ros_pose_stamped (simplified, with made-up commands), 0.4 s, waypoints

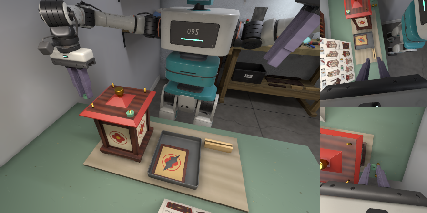R 505 -310 238, 0 0 -100, 11 -99 0, 23. L 374 258 410, 3 -31 -95, -99 -11 0, 28. Base. Camera 840 122 552, -73 -28 -62, -37 93 1
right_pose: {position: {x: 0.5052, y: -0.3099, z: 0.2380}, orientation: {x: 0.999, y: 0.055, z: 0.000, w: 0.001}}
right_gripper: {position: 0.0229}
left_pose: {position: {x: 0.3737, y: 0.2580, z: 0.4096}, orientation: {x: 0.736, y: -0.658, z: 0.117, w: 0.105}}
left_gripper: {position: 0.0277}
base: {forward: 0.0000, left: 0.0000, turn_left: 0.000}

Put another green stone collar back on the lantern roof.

right_pose: {position: {x: 0.5534, y: -0.2393, z: 0.2878}, orientation: {x: 0.999, y: 0.055, z: 0.001, w: 0.001}}
right_gripper: {position: 0.0169}
left_pose: {position: {x: 0.3739, y: 0.2581, z: 0.4093}, orientation: {x: 0.736, y: -0.658, z: 0.117, w: 0.105}}
